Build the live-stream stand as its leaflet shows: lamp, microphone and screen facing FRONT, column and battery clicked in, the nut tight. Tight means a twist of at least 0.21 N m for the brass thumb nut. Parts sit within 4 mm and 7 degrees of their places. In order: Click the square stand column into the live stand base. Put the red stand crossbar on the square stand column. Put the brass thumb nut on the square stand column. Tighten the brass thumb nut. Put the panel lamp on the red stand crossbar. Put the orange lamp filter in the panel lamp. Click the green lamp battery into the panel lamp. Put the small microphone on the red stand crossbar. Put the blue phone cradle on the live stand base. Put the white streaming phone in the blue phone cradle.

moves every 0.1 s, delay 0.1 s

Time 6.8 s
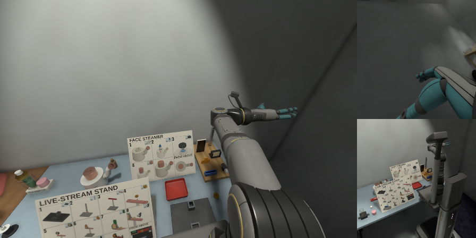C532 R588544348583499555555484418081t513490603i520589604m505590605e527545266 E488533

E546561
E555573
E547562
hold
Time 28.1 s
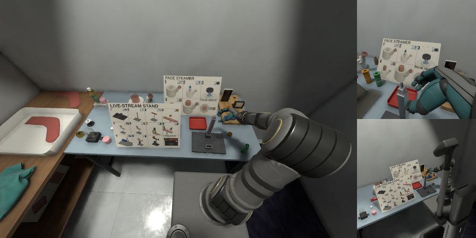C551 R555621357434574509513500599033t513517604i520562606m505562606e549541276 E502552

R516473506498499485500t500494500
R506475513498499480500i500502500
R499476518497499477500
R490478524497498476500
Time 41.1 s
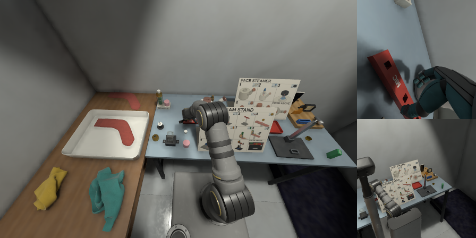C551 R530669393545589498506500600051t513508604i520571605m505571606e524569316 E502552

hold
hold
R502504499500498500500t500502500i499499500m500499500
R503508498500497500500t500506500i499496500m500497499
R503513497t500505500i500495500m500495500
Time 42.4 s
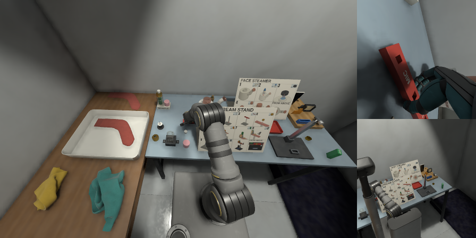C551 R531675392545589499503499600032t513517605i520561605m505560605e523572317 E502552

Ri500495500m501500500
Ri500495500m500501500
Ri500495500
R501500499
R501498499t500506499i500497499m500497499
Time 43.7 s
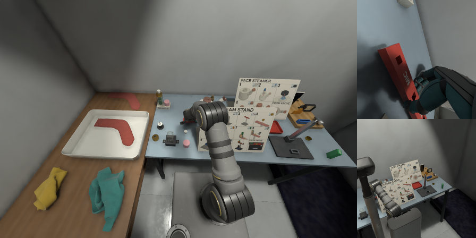C551 R531670392545589499503500600028t513517605i520557605m506557605e524568315 E502552

Rm499494498
hold
R498495500
R495487500499499499500
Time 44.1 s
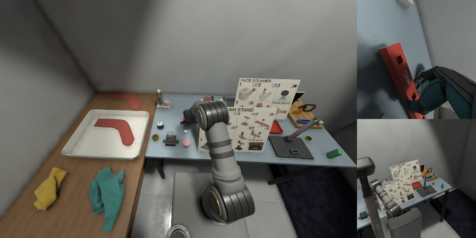C551 R531670392545589499503500600028t513517604i520556605m505557605e524568315 E502552

R489473500
R483458500498499499500
R478445499498497500500
R476436498497494500500
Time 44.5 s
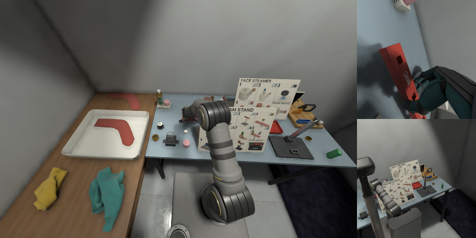C551 R529664392546589498502501600028t513517604i520556605m505557605e524565313 E502552

R477431496497489500500
R480428495496485499500
R483427494496481499500
R486427494496478499500
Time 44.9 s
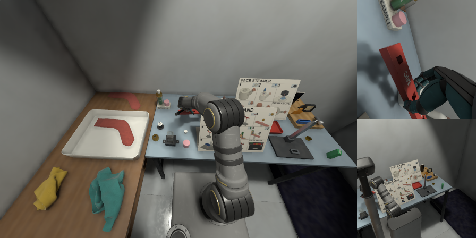C551 R522646391546589499495503600028t513517604i520556605m505557605e528555305 E502552

R488430494497476499500
R490435493497475499500
R492444492498475499500
R494454491498474500500
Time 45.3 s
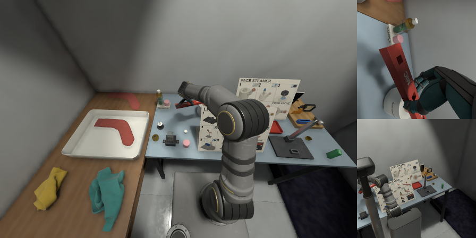C551 R517621390546588508469508595028t513517604i520556605m505557605e533547294 E502552

R496465490499474501500
R498473489499474501500
R498480488500474501500
R499484488500474501500
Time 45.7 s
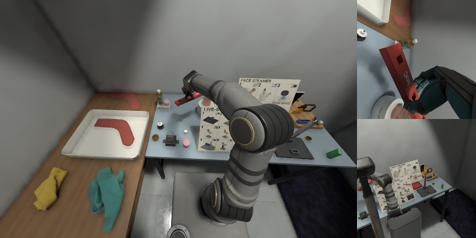C551 R515609387543588518446509584028t513517604i520556605m505557605e537543286 E502552

R499487488500474502500
R500489488500474502500
R500491487500474502500e513498490
R501493487501473502500e513499492
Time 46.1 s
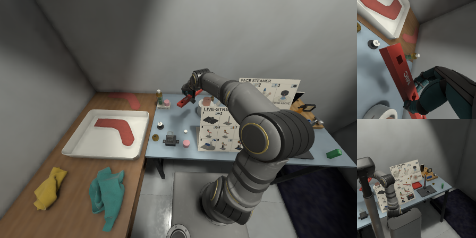C551 R513604383534589530423508563028t513517604i520556605m505557605e540541281 E502552

R501494487501473502500
R501495487501473502500
R501496487501474502500
R501497487500474503500
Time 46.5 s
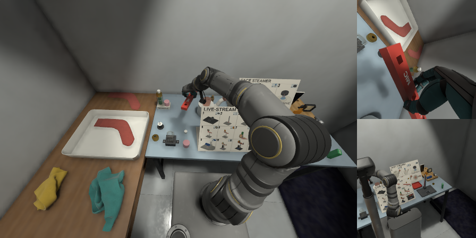C551 R513602379522589539408506538028t513517604i520556605m505557605e544541278 E502552

R501498487500473503500
R501498487500473503500
R501498487501473502500
R501498487501474502500
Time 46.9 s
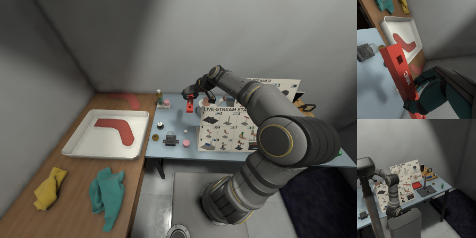C551 R512601375510590543401504514028t513517604i520556605m505557605e549542279 E502552

R501498487501474502500
R502498488500474502500
R502499488500474503500
R501499488500474503500
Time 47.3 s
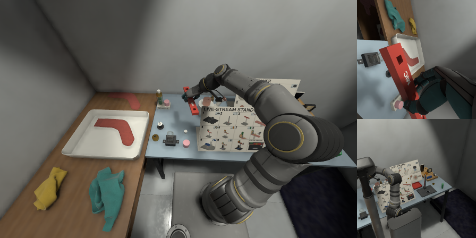C551 R512600371493589545402502482028t513517604i520556605m505557605e555544282 E502552

R501499488501474503500
R501498488501474502500
R501498489501476502500
R501499490500479501500
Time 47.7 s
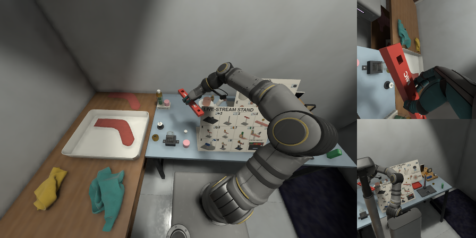C551 R512600367478588542411499454028t513517604i520556605m505557605e561548286 E502552

R501499493500484501500
Rt502514497m500493497
hold
hold
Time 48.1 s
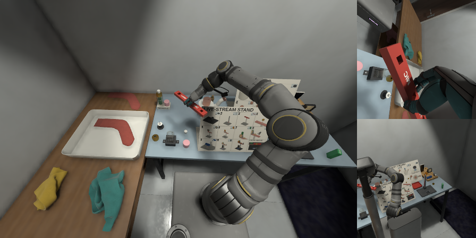C551 R512600364469588537422498438028t513517604i520556605m505557605e563551290 E502552

hold
hold
B500497500
B500491500
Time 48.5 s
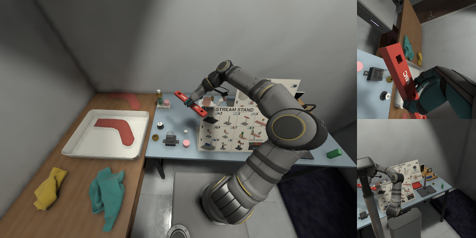C551 R512600364468588536422498437027t514517604i520556605m505556604e563551290 E502552

B499483500
B499476500
B499469500
B498462500
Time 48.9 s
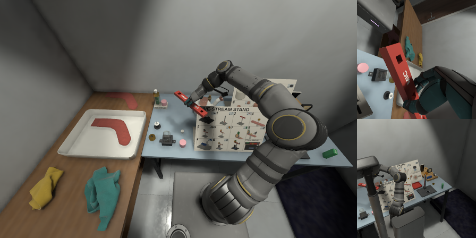C551 R512600364469588536422498437027t514517604i520556605m505556604e564551290 E502552

B498456500
B498450499
B498445499
B497440500
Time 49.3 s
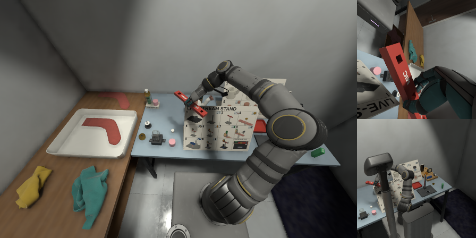C551 R512600364469588536422498437027t514517604i520556605m505556604e561551290 E502552

B497436500
B497432500
B497429499
B497427499
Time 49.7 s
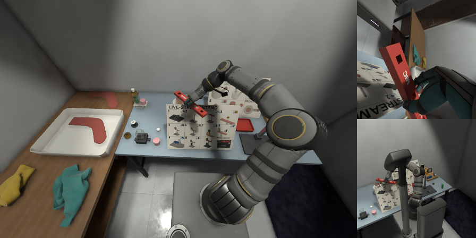C551 R512600364469588536422498437027t514517604i520556605m505556604e564551290 E502552

Rt500514497i498493499m500494498 B497425499
B497424500
B497423500
B497423500
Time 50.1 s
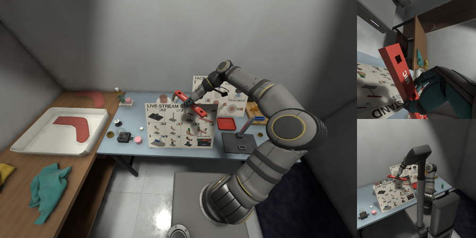C551 R512600364468588536422498437027t514517604i519557606m506556605e559551290 E502552

B496425500
B496427499
B497429499
B498432500
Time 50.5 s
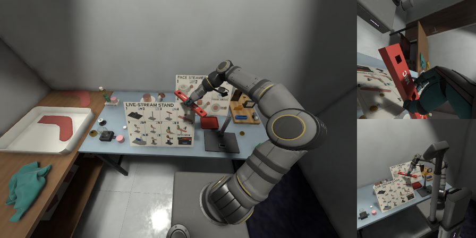C551 R512600364468588536422498437027t514517604i519557606m506557605e560551291 E502552

B497436500
B497440500
B497444499
Rt499514497i500493498 B498450499
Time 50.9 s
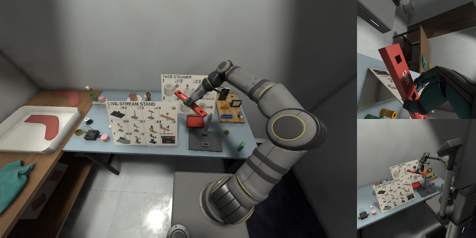C551 R511600364468588536422498437027t514517604i519557606m506557605e563551290 E502552

B498456500
B499462500
B499469500
B499476500
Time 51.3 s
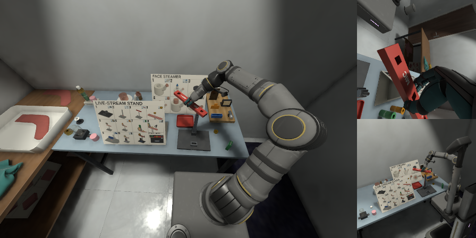C551 R511600364468588536422498437027t512517604i520556605m506557605e561551290 E502552

B499483500
B500490500
hold
hold
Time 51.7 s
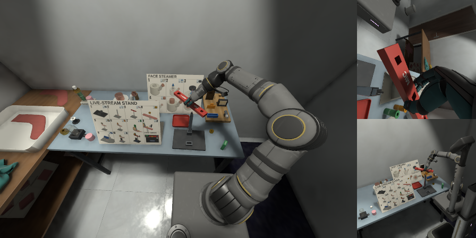C551 R511600364468588536422498437027t512517604i520556605m506557605e563551290 E502552

hold
hold
hold
R502501500500496500500
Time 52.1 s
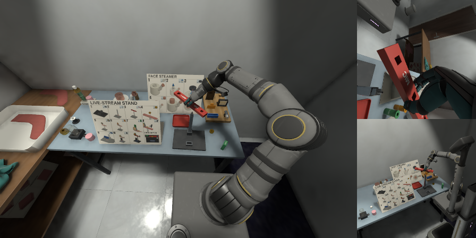C551 R512600364468588536422498437027t512517604i520556605m506557605e563551290 E502552

R503503500500491500500
R505506500500485500500
R506509500501481500500
R507510500501478500500
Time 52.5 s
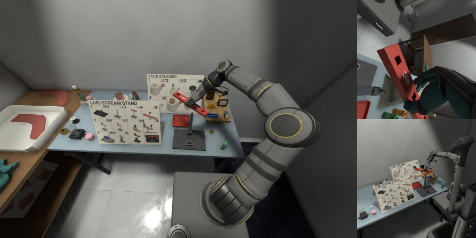C551 R512601364465588533429498429027t512517604i520556605m506557605e564553292 E502552

R507510501501477500500t502514497
R507510501501477500500
R507510501500477500500
R507510500500477500500
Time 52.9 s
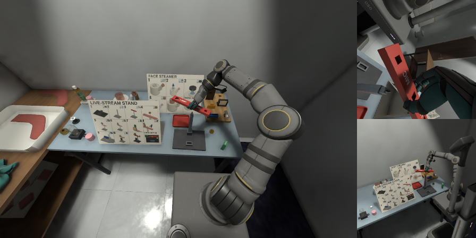C551 R514604363458587524449499414027t513517604i520556605m506557605e565559300 E502552

R507510500500477499500
R507511500501477499500
R506513500501478500500
R506514500501481500500
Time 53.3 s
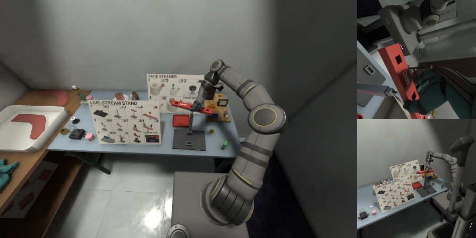C551 R516608363453587513472500404027t513517604i520556605m506557605e564564307 E502552

R505513500500485500500
R503509500500490500500
hold
hold
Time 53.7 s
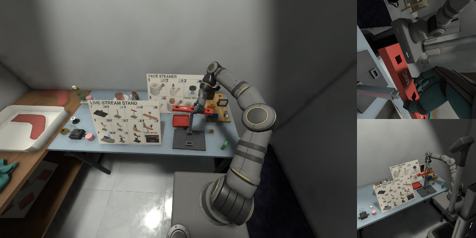C551 R517612363451587506488500401027t513517604i520556605m506557605e562569311 E502552

R501500500
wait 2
R501504501500500498500
R501508501
R501512501499500498500
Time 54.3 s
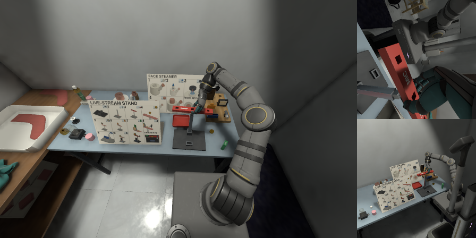C551 R517612363451587505489500401027t513517604i520556605m506557605e561569312 E502552

R501513501
R501511500
R500509500
R500506500
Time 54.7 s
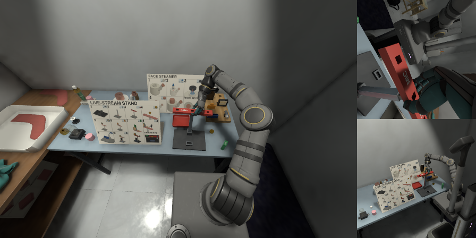C551 R518616363453588505489499401027t513517604i520556605m506557605e561571313 E502552

R500505500
R501503500
R501502500
hold
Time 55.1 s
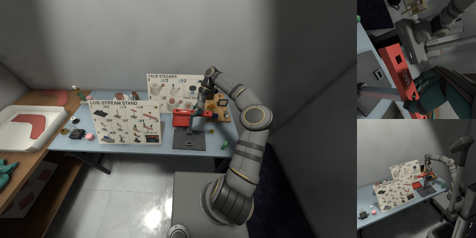C551 R517618363453588505489499401027t513517604i520557605m506557605e562571313 E502552

hold
hold
R500502500
R500505500501499500500
R500507500
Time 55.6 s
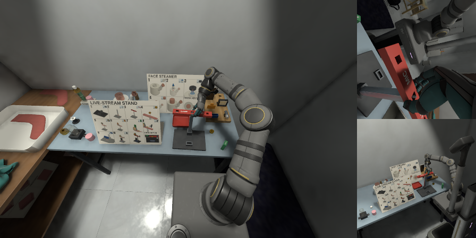C551 R518619363453588505489499401027t513517604i520557605m506557605e562571313 E502552

R501507500
R501505500500500500500
R501502500
hold
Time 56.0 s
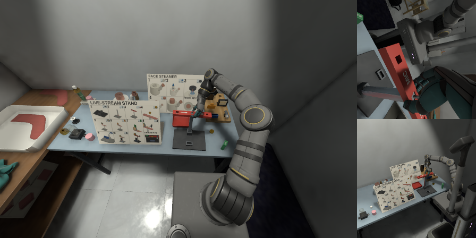C551 R518621363453588505490500401027t513517604i520557605m506557605e562572313 E502552

hold
R500500500500498500500
R500500501500496500500
hold
R501500500500497500500
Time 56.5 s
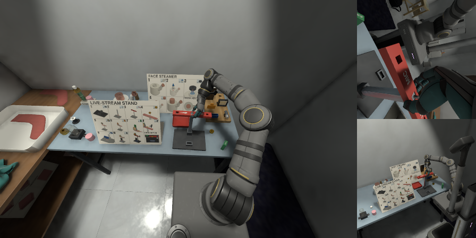C551 R518621363453588504492500400027t513517604i520557605m506557605e562572313 E502552

R501500500
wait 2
R501500501t500507499i499497499m500497499
Rt500499500i500499500m500499500
Ri500501500m500501500
R500500501t500498500i500501500m500502500
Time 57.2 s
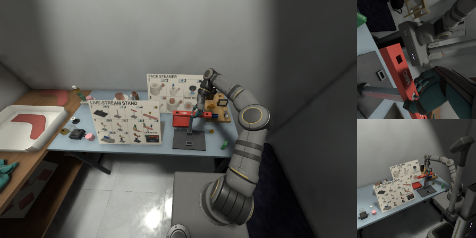C551 R518621363453588503494500400029t513516604i520558606m506558605e561572314 E502552

Rt500498500i500502500m500502500
R500498501t500497500i500503500m500503500
R500491500t500493500i500511500m500509500
R501482500t500499500i500505500m500504500
R501471499500503499500t500496500i500507500m500507500
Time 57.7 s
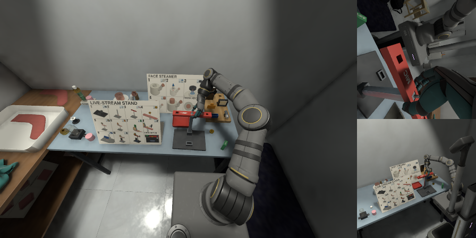C551 R518621364453588503494500400035t513513604i520561606m506561605e561572314 E502552

R504465498500506498500t500496500i500506500m500507500
R510463496499513496500
R517466493499518494500
R526472490498522493500
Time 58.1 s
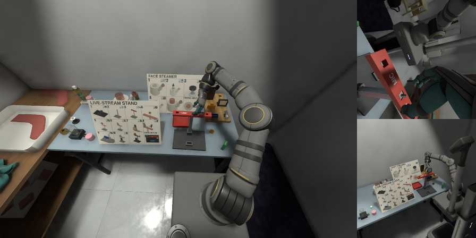C551 R519611363455589506488500401051t513508605i520571606m506571605e560569312 E502552

R533478487498523493500
R539486486497524493500
R542493486497524494500
R544501487497524494500
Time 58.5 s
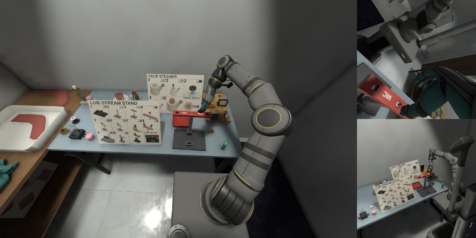C551 R526604361463592513467500405053t513507605i520572606m506572605e565561302 E502552

R543508489496524494500
R542516491495524494500
R540522493495524494500
R538528496495524494500
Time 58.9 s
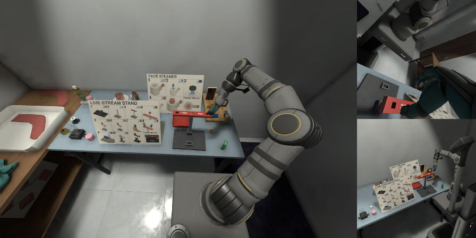C551 R542605356475595518441500419053t513507605i520572606m506572605e568556293 E502552

R536533499495524494500
R532539504494524495500
R528545508494524495500
R522551513494524496500
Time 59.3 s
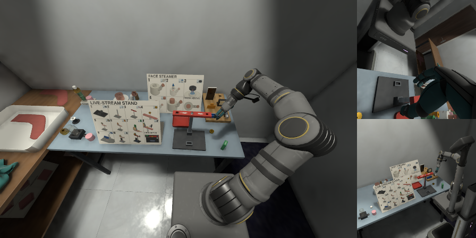C551 R554615356486597518422500438053t513507605i520572606m506572605e572556290 E502552

R517556516494524496500
R510560519493524496500
R505563521493524497500
R499564521493524497500
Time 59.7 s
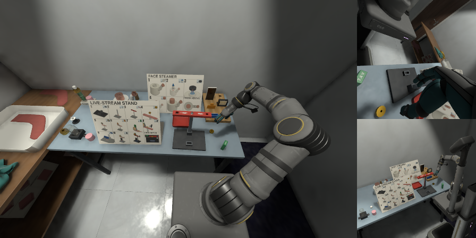C551 R560632360494599513408500460053t513507605i520572606m506572605e576562293 E502552

R495564520493524498500
R491561517494523498500
R490557514494522499500
R490547511495518499500
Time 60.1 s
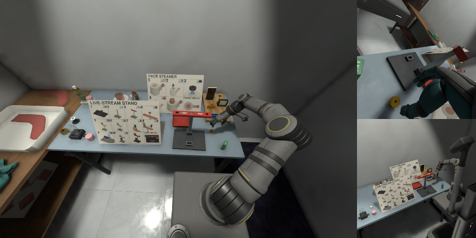C551 R560650365498600507402500482053t513507605i520572606m506572605e578571301 E502552

R492535508496514499500
R495521505498509499500
hold
hold
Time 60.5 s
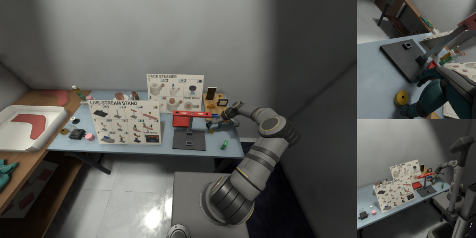C551 R557665369500600500400500503053t513507605i520572606m506572605e578577305 E502552

hold
hold
hold
R500500500e495497503
Re488493507
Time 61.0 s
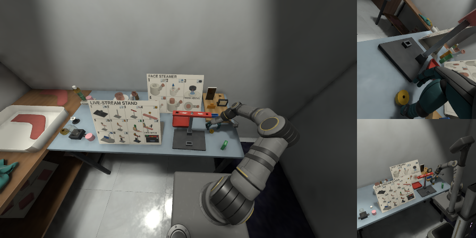C551 R557666369501600501400501504053t513507605i520572606m506572605e578577305 E502552

R500500500e481490510
Re478489511
Re477490511
hold
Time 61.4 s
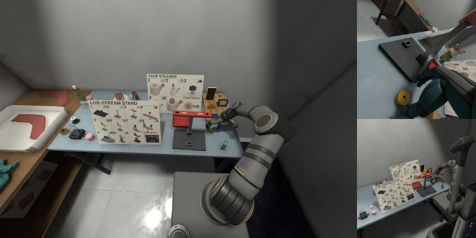C551 R557666369501600500400501504053t513507605i520572606m506572605e573574307 E502552

hold
hold
hold
hold
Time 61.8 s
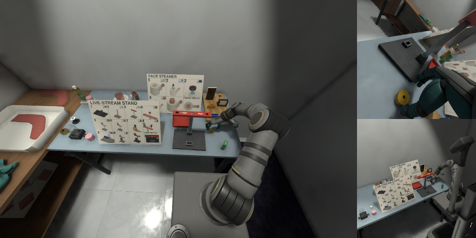C551 R557666369501600501400501504053t513507605i520572606m506572605e570573309 E502552

R500506499t500502500i500497500m500498500
R500512499499499501500t500505500i500500499
R500518499t500503500
R500521499t500505500i500496500m500495500
R500519499t500504500i500494500
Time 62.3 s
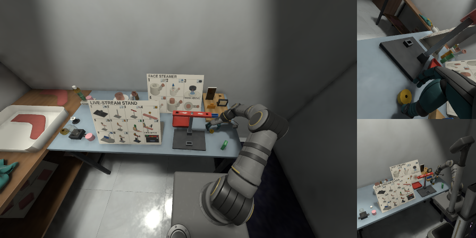C551 R557669369500600500400500504049t513510605i520571605m506570605e570575310 E502552

R500515500t500504500m500495500
Rt500504500i500495500m500495500
Rt500504500i500495500m500495500
Rt499504500i500495500m500495500
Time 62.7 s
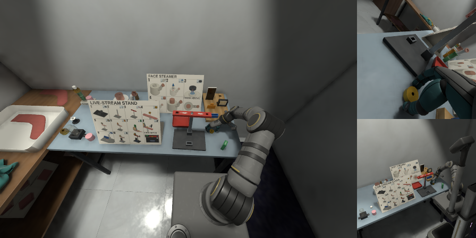C551 R557674369500600500400500503038t513514605i520565605m506565605e571578312 E502552

Rt499504500i500495500m500495500
Rt500504500i500496500m500495500
Rt500505500i500496500m500495500
Rt500499500i500495500m500497500
